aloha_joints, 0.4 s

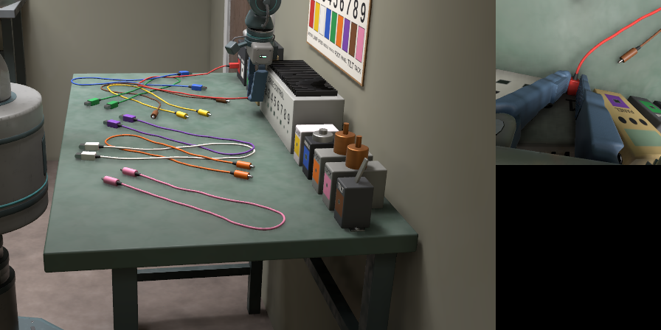R joints 10 47 80 10 53 -1, 674 -83 43, 2 13 -99, 26 96 13, 15. Torso joints 137. Base. Camera -87 -1609 520, 41 84 -36, 90 -43 4
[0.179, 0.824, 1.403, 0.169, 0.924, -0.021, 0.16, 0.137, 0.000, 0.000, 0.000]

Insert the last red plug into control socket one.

[0.179, 0.824, 1.403, 0.169, 0.926, -0.021, 0.33, 0.137, 0.000, 0.000, 0.000]
